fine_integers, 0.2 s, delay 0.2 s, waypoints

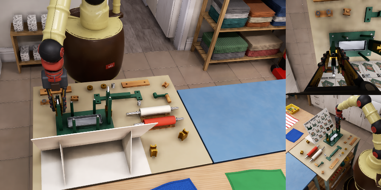R 484 -454 135, 0 0 -100, 40 92 0, 25. Base. Camera 1307 -782 1017, -53 51 -68, 62 78 11
48438,-45369,13526,-6428,-30713,-52,2498,0,0,0

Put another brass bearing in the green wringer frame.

48435,-45331,9689,-6404,-30726,-98,1617,60,0,-1
